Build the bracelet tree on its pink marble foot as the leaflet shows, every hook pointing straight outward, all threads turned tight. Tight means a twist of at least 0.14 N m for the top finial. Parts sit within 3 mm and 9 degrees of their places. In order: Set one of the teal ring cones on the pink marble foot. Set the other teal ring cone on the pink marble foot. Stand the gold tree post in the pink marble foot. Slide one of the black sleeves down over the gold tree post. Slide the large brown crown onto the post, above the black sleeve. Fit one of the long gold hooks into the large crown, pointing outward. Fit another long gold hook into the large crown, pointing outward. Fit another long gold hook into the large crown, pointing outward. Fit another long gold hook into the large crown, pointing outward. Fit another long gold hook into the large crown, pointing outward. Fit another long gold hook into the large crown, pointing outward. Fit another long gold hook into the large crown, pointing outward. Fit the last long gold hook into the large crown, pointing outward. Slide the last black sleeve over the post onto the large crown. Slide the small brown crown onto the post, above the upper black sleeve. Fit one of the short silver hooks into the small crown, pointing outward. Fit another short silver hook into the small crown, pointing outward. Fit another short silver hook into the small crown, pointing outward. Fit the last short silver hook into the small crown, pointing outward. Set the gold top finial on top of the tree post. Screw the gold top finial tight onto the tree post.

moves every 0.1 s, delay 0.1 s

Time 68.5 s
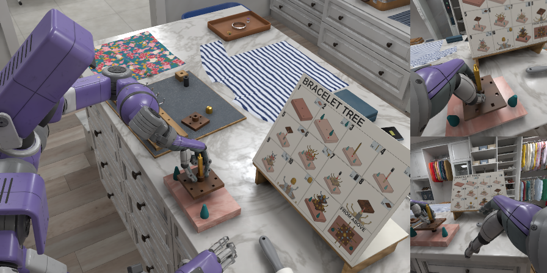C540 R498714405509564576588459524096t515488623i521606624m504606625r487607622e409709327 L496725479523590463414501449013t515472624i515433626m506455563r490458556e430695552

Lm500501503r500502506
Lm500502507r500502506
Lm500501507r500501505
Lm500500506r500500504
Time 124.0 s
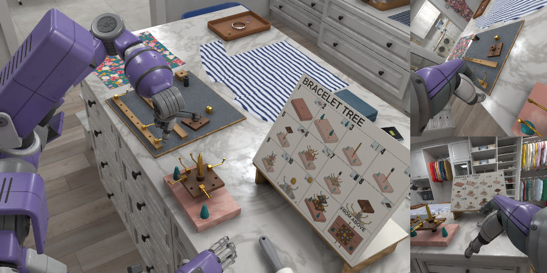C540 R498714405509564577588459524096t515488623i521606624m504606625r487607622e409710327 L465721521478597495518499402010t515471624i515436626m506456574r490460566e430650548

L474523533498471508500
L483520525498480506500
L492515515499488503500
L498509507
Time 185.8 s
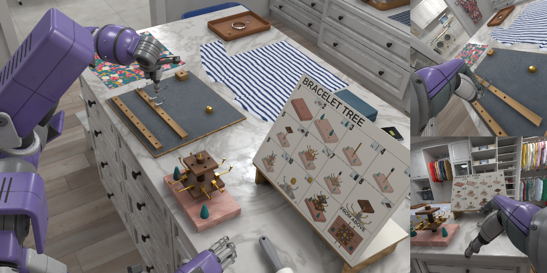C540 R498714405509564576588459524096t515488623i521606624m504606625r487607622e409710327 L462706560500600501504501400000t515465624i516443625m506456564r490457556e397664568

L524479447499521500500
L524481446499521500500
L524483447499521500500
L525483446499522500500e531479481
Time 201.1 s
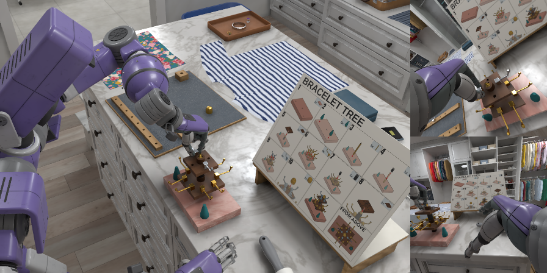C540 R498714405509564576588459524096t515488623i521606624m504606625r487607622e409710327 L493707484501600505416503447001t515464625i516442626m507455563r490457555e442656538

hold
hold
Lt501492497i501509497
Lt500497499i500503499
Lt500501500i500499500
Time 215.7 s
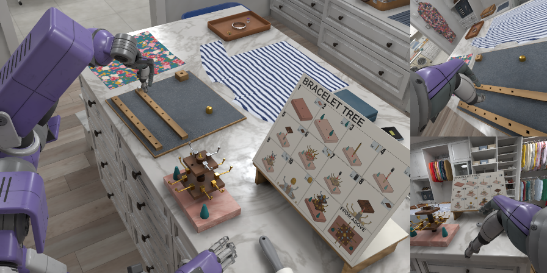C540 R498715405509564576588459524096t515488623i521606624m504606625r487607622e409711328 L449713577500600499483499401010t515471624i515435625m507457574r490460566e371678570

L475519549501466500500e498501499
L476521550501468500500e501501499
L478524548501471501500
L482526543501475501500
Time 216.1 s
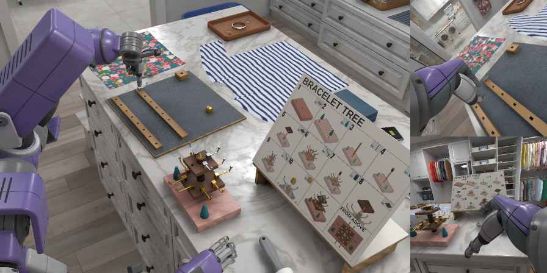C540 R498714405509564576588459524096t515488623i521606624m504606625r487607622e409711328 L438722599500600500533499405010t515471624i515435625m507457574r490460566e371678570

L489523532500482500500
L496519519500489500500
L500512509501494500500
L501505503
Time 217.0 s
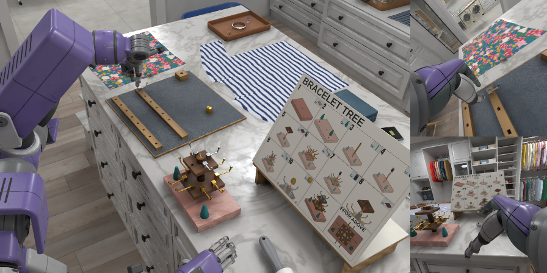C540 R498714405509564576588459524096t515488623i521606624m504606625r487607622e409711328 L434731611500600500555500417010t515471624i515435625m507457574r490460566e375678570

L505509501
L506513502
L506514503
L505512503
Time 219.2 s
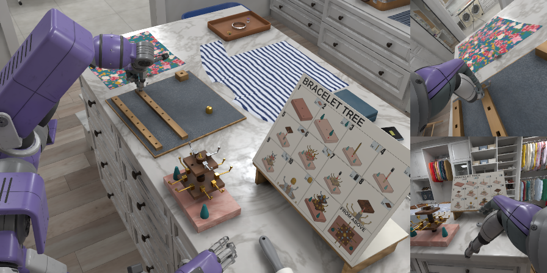C540 R498714405509564576588459524096t515488623i521606624m504606625r487607622e409711328 L437737613500600500554500416000t515464624i516441625m507456570r490459562e379678571

L506463487500513500500m500500497r500499497
L511459476500520500500
L515458464500526500500m500500497r500499497
L518464455500530500500
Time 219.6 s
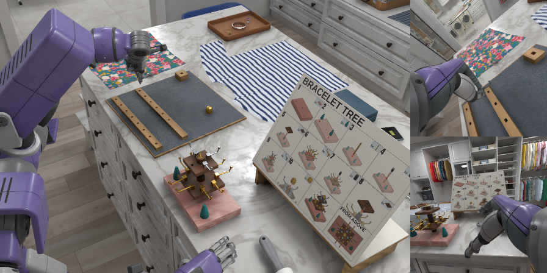C540 R498714405509564577588459524096t515488623i521606624m504606625r487607622e409711328 L441721605500600500533500406000t515464624i516441625m507456567r490459558e373677570

L519470451500533500500m500500497r500499498
L520475449499534501500
L521478449499535501500
L522481448499536500500m500499499
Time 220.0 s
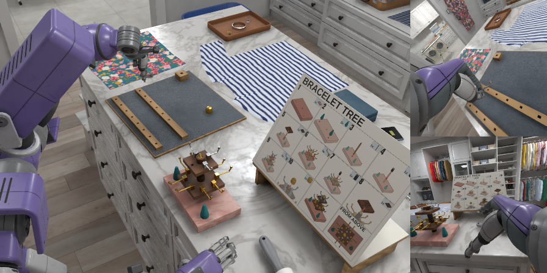C540 R498714405509564577588459524096t515488623i521606624m504606625r487607622e409711328 L449708583500600501485501401000t515464624i516441625m507456563r490457556e372676570

L521484448499536500500
L520486449499537500500
L521487450499537500500
L521489450499537499500
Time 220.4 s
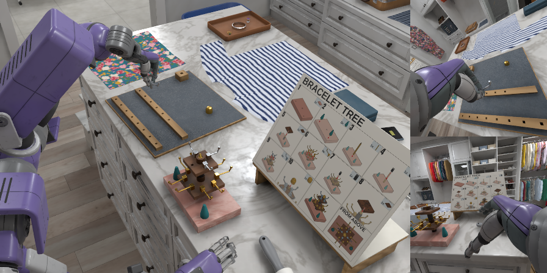C540 R498714405509564576588459524096t515488623i521606624m504606625r487607622e409711328 L457701561500600502435501424000t515464624i516441625m507455563r490457556e375675570

L520491451498536500500
L520491450498536500500
L521492450499536500500
Re500500500 L521493448499537499500e524489499
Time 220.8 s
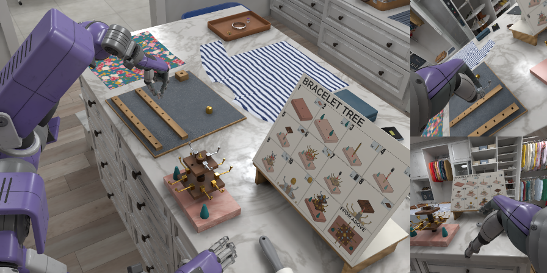C540 R498714405509564576588459524096t515488623i521606624m504606625r487607622e409711328 L465697540501600501405501468000t515464624i516441625m507455563r490457556e383673571

L521494449498536500500e526486498
L522494448498536500500
L523497446499536500500
L523498444499536499500
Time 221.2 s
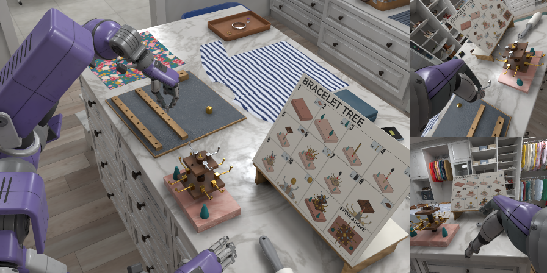C540 R498714405509564576588459524096t515488623i521606624m504606625r487607622e409711328 L474694517501600501402501522000t515464624i516441625m507455563r490457556e397667569

L524499442498535500500e547489486
L524502442498533500500e551489480
L524505441499531500500
L522510446499527500500
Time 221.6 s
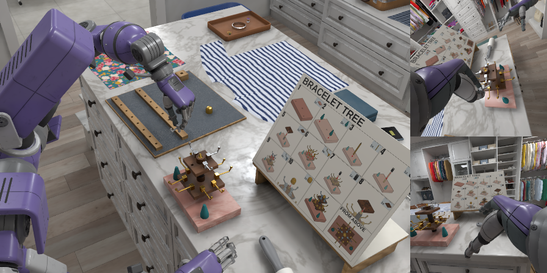C540 R498714405509564576588459524096t515488623i521606624m504606625r487607622e409711328 L484694492501600500426501568000t515464624i516441625m507455563r490457556e419663560

L518516456499522500500
L512518471499515499500t502490497r500499500
L506516486499507499500
L501510497
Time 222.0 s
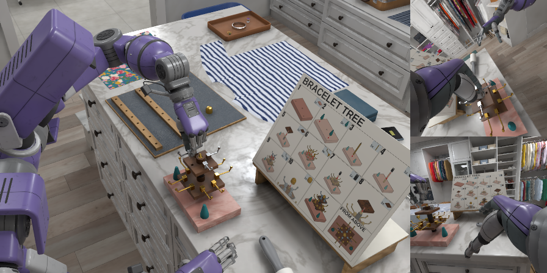C540 R499714405509564576588459524096t515488623i521606624m504606625r487607622e409711328 L490701475501600499449501586000t516464624i516441625m507455563r490457556e431666552

L500505500
L500501500500500500500
L500500500
hold
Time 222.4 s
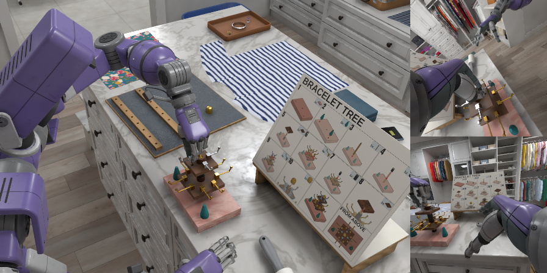C540 R498714405509564576588459524096t515488623i521606624m504606625r487607622e409711328 L490703475501600499449502586000t516464624i516441625m507455563r490457556e431667553

hold
L500501501
L501503502500500501500
L502504502500500502500
L501503501
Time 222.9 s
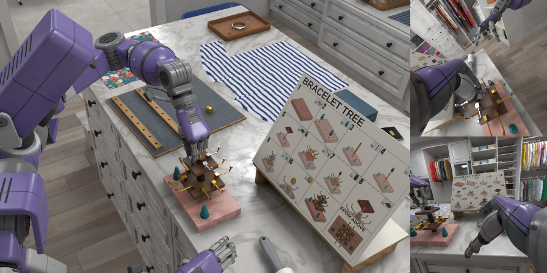C540 R498714405509564576588459524096t515488623i521606624m504606625r487607622e409711328 L491704476499600498449501586000t516464624i516441625m507455563r490457556e432667552

L500503500
L500503500
L500504500
L500505500
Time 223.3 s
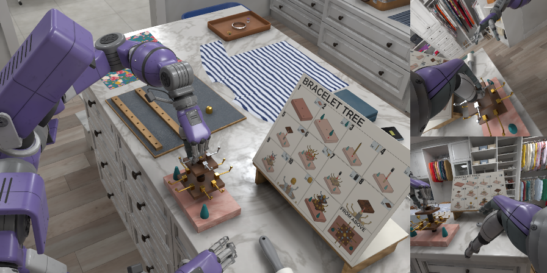C540 R498714405509564576588459524096t515488623i521606624m504606625r487607622e409711328 L491705476499600499449501586000t516464624i516441625m507455563r490457556e432668553

L500504500e498497501
L500504500e498497501
L500503500e499500501
hold
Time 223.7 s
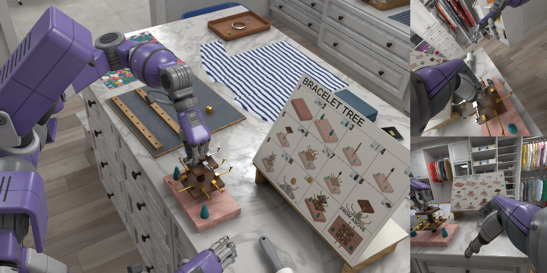C540 R498714405509564576588459524096t515488623i521606624m504606625r487607622e409711328 L491707476499600498449501586000t516464624i516441625m507455563r490457556e431667553

hold
L500500500
hold
hold
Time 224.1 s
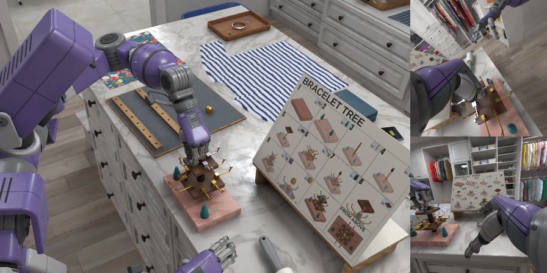C540 R498714405509564576588459524096t515488623i521606624m504606625r487607622e409711328 L491707476499600499449501586000t516464624i516442625m507455563r490456556e431668553

Lt502491497i501508497
Lt500496499i500504499
Lt500501500i500499500
hold
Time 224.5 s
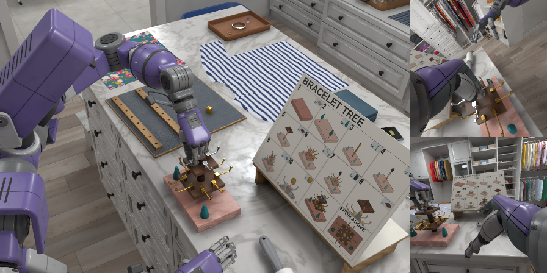C540 R498714405509564576588459524096t515488623i521606624m504606625r487607622e409711328 L491707476499600499449501586002t516464624i516441625m507455563r490456556e431668553

Lt500502500i500499500
Lt500502500i500498500
Lt500503500i500497500
Lt500504500m500500502r500501501
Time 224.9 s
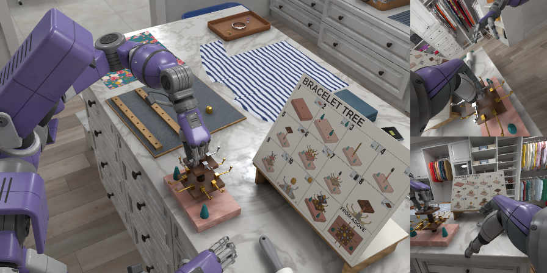C540 R498714405509564576588459524096t515488623i521606624m504606625r487607622e409711328 L491707476499600499449501586006t516467624i516438625m507455563r490457556e431668553

Lr500501505
Li499499500m500502507r500501505
Li499499500m500500505r500501505
L500499500t499501500m500500503r500501504
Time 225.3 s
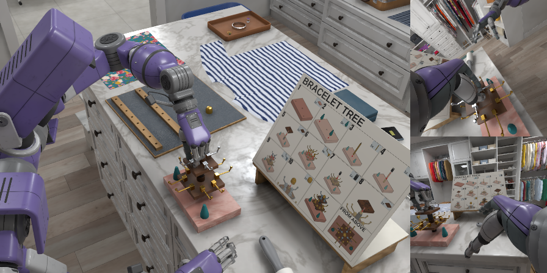C540 R498714405509564576588459524096t515488623i521606624m504606625r487607622e409711328 L491707476499600499449501586009t516470624i515436625m507457569r490458561e431668553

L500498500m499500502r500502504
L500495500m499500502
L500491500m500500502r500501502
L500483500m500500502
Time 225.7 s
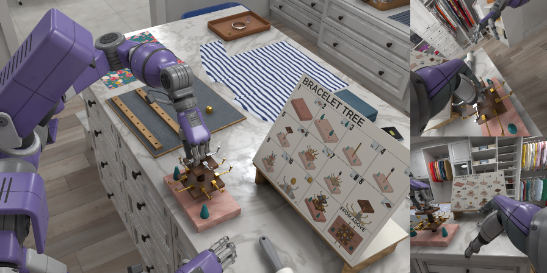C540 R498714405509564576588459524096t515488623i521606624m504606625r487607622e409711328 L491705476499600498449501586010t515471624i515435625m506456571r490460565e431667553

L500477500m500500502
L500478500m500500502
L500483500m500500502
L500490500m500500502
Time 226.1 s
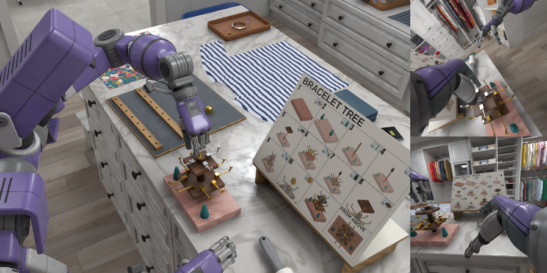C540 R498714405509564576588459524096t515488623i521606624m504606625r487607622e409711328 L491696476499600499449501586010t515471624i515435625m506457573r490460566e432663552

hold
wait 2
Lt500503501i500496501m500500502
Lt500513502i500486502m499498515
Lt500527502i502475502m498481539
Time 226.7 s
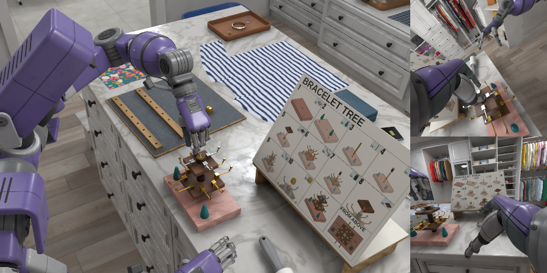C540 R498714405509564576588459524096t515488623i521606624m504606625r487607622e409711328 L491695476499600499449501586013t515473625i515433626m506457576r490460566e432663551

Lt500534498i505470499m497452545
Lt500528496i506475497m499442531
Li506485497m502462510
Lm503481500
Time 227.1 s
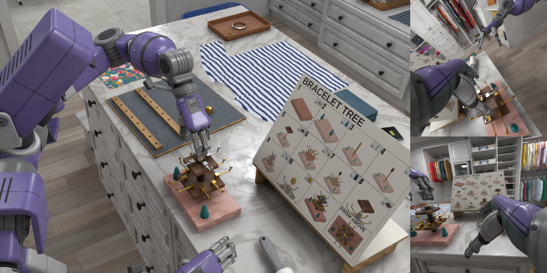C540 R498714405509564576588459524096t515488623i521606624m504606625r487607622e409711328 L491695476499600499449501586093t515509624i521398625m504405626r490460566e432663551

hold
hold
hold
hold
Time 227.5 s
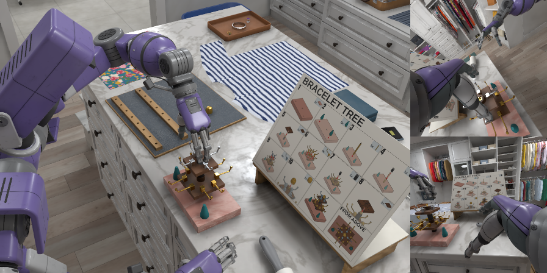C540 R498714405509564576588459524096t515488623i521606624m504606625r487607622e409711328 L491695476499600499449501586096t515513623i523395624m507394625r490460566e432663551

L501491507500498500500t500492502i500505501m500503501
L502484517500495500500t500487502i500510501m500509501
L503488535500492500500t500484501i500514500m500513500e482495512
L504496550500490500500t500488500i500511500m500511500
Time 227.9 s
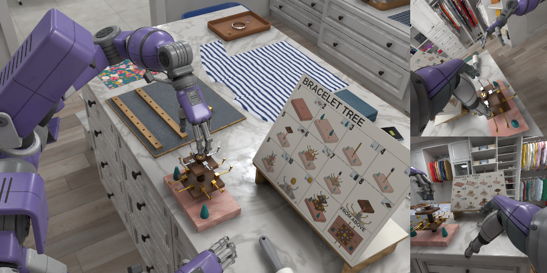C540 R498714405509564577588459524096t515488623i521606624m504606625r487607622e409711328 L492691484499600499444501583080t515500625i523406625m506403626r490460566e428662554

L505503559500487500500t500490500i500511500m500511500
L506510560500486500500t500489500i500513500m500512500
L506514559501484500500t500487500i500512500m500512500
L505516557501483500500i500505500m500512500e475508512
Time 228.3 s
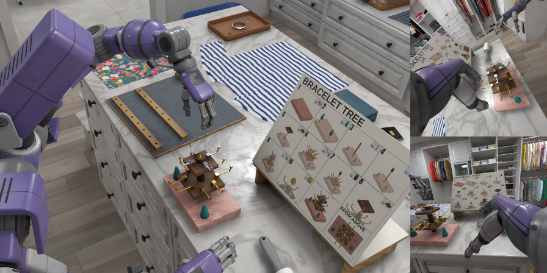C540 R498714405509564577588459524096t515488623i521606624m504606625r487607622e409711328 L494694509500600498427501569051t515486625i523422625m506418625r490460566e416666562

L505518557501483500500t500498500i500504500m500505500e477506511
L506519557501483500500t500502500i501500500e479507509
L506521557501482500500t501497499i500504499m500502499r500500499e482508507
L505521557501481500500t500499500i500502500m500502500r501500500
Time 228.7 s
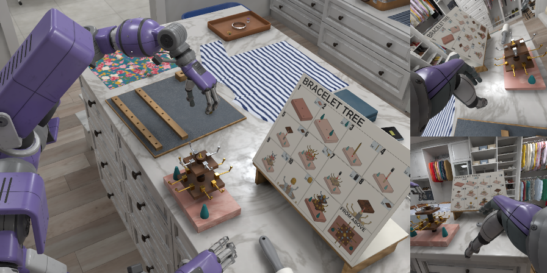C540 R498714405509564577588459524096t515488623i521606624m504606625r487607622e409711328 L497702534500600499412500547043t515482624i524425625m506424625r490460566e407669566

L505522555501482500500t500498500m500502500
L506525555500482500500t500494499i500503500m500503499r500499499
L506526554500483500500t500499500i501500500m500501500r499500500
L505527553501484500500i500499500
